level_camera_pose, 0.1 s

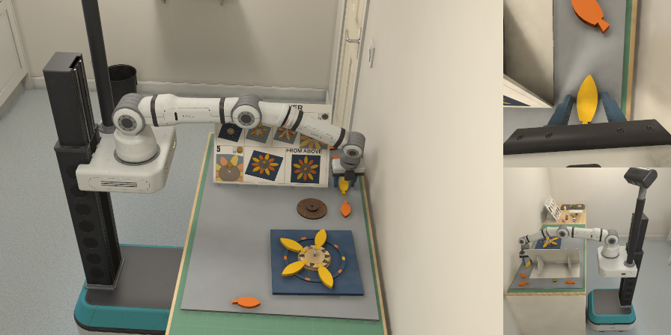R 355 1316 1627, -1 96 26, 100 -1 5, 51. Base. Camera 1339, 1 61 79, 100 -1 0
R589829657499596526600499505051 B500500500

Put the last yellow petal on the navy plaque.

R589829657499596526600499505027
